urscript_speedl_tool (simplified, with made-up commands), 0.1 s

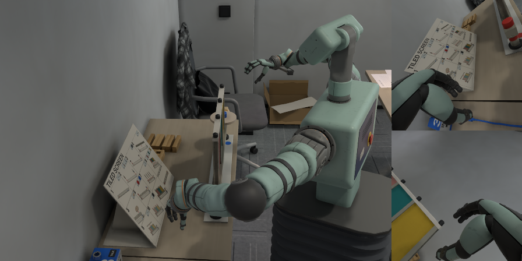R 213 807 1888, -69 64 -33, -58 -77 -26, 60, tips 13 3 105, 20 75 105, 5 76 105. L -95 943 1099, 0 100 0, 56 0 -83, 34, tips 13 -16 105, 20 -63 105, 5 -63 105. Base. Camera 1146, -2 49 87, 100 4 0

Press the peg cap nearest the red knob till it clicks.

right: speedl(in_tool([0.004, 0.000, -0.001, 0.00, 0.00, 0.00]), a=5)
right: rq_move(65)
right: set_thumb([0.000, 0.000, 0.000])
right: set_index([0.000, 0.000, 0.000])
right: set_middle([0.000, 0.000, 0.000])
left: speedl(in_tool([0.000, 0.000, 0.000, 0.00, 0.00, 0.00]), a=5)
left: rq_move(146)
left: set_thumb([0.000, 0.000, 0.000])
left: set_index([0.000, 0.000, 0.000])
left: set_middle([0.000, 0.000, 0.000])
set_base([0.000, 0.000, 0.00])
